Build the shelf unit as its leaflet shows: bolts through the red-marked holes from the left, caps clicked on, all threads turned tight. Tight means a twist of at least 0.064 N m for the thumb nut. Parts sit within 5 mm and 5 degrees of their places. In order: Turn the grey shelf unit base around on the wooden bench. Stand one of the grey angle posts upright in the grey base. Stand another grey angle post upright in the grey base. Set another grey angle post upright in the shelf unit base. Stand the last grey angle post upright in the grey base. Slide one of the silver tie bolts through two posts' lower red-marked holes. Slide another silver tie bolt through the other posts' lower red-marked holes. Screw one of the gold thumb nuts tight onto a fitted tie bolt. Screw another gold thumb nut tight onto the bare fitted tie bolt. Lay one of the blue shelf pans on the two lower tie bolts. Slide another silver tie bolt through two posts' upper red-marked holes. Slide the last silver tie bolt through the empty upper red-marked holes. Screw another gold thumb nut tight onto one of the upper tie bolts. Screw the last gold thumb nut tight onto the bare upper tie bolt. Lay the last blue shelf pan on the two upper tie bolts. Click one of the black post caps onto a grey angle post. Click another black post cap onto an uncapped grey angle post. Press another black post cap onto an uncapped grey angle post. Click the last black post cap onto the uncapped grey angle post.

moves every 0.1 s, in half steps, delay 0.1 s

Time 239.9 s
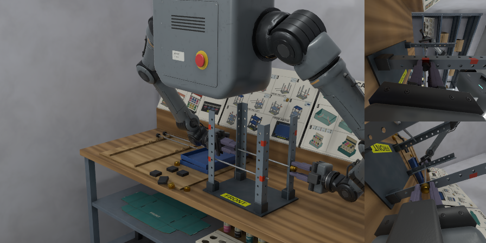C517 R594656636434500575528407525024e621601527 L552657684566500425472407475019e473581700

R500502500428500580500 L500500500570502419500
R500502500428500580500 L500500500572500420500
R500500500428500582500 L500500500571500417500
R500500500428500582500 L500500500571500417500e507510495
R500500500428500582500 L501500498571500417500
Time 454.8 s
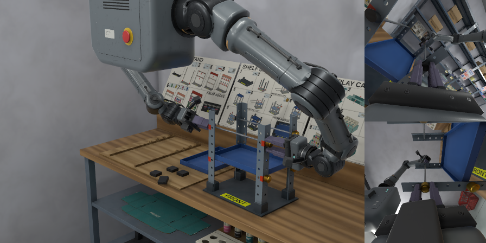C517 R568627614434500576496600497024e576566519 L526627662566500425432457440019e434564735

R500502500425500587500 L500500500575500413500e528490508
R500502500437500573500 L498500499562500426500
R499500502466500539500 L500500500534500461500
hold
hold
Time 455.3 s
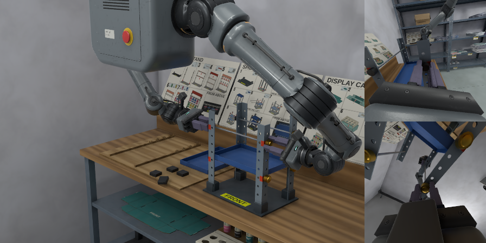C517 R568627614435500576445568452024e574570520 L526627662566500425428532438019e438562736

R500500500499500502514 L501500498501500498515
hold
hold
L500500500
hold
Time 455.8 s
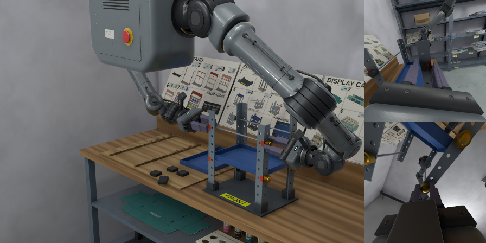C517 R568627614435500576445568452029e574570520 L526627662566500425429532438034e439562736

hold
hold
R506500494 L494500508
R513500484 L487500516
R524500472 L476500528
R534500461 L466500539
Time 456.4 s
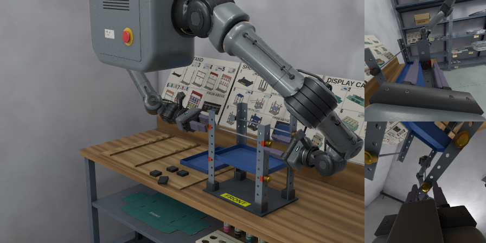C517 R570627611435500576444568452038e575568520 L524627665566500425429533438034e436561737

R532500465 L468500535
R522500475 L478500525
R510500485 L488502514
hold
R500500500 L500500500
